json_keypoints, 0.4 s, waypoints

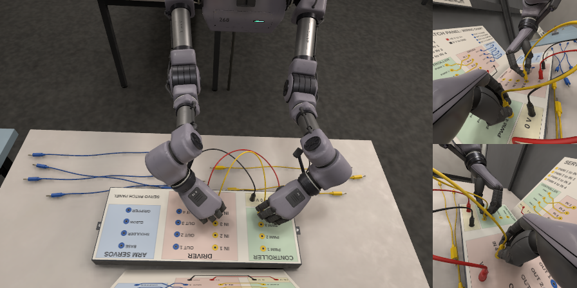R 696 -83 79, -18 21 -96, 70 71 2, 0, tips 14 39 124, 22 59 126, 5 47 123, -11 50 122, -29 51 109. L 695 52 76, -10 -38 -92, -70 68 -20, 4, tips 15 -36 124, 21 -55 125, 5 -55 125, -11 -51 122, -29 -52 110. Base. Camera 1059 -107 839, -61 3 -79, -1 100 4
{"right": {"points": [718.0, -108.4, 194.1, 689.0, -90.4, 78.7, 703.0, -76.2, 79.1], "thumb": [14.3, 39.3, 124.1], "index": [21.5, 59.2, 125.5], "middle": [5.0, 47.4, 122.8], "ring": [-11.0, 49.5, 121.5], "little": [-28.9, 51.1, 109.0]}, "left": {"points": [707.3, 97.6, 186.3, 686.4, 60.1, 73.6, 703.2, 43.8, 78.4], "thumb": [14.9, -36.0, 123.7], "index": [21.1, -54.9, 124.7], "middle": [5.0, -54.9, 124.7], "ring": [-11.1, -50.8, 121.9], "little": [-29.1, -52.2, 109.7]}, "base": [0.0, 0.0, 0.000]}

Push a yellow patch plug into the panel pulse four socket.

{"right": {"points": [716.0, -110.6, 186.8, 687.4, -92.0, 71.3, 701.5, -77.8, 71.8], "thumb": [20.4, 66.7, 111.2], "index": [19.5, 37.3, 115.5], "middle": [5.0, 43.9, 121.1], "ring": [-11.1, 49.5, 121.5], "little": [-29.1, 51.1, 109.0]}, "left": {"points": [703.9, 98.8, 179.0, 685.1, 59.0, 66.9, 699.1, 45.4, 71.2], "thumb": [18.8, -63.4, 111.9], "index": [20.2, -39.1, 117.8], "middle": [5.0, -44.4, 119.4], "ring": [-11.6, -51.5, 121.8], "little": [-29.4, -52.1, 109.7]}, "base": [-0.4, 0.0, 0.000]}
